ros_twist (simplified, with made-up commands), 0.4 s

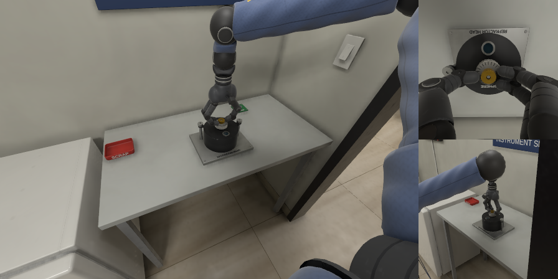R 699 -212 128, -1 -1 -100, -8 100 -1, 32, tips 0 -29 159, 15 27 160, -15 26 160. Base. Head -13 43. Camera 137 -25 569, 71 -17 -68, -23 -97 0

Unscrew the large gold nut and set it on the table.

twist: {linear: {x: -0.003, y: 0.000, z: -0.002}, angular: {x: -0.01, y: -0.01, z: -1.79}}
gripper: {position: 0.021}
thumb: {thumb_x: 0.000, thumb_y: 0.010, thumb_z: 0.001}
index: {index_x: 0.000, index_y: -0.016, index_z: 0.000}
middle: {middle_x: 0.000, middle_y: -0.018, middle_z: 0.000}
cmd_vel: {linear: {x: 0.000, y: 0.000}, angular: {z: 0.000}}
head: {pan: 0.00, tilt: 0.00}
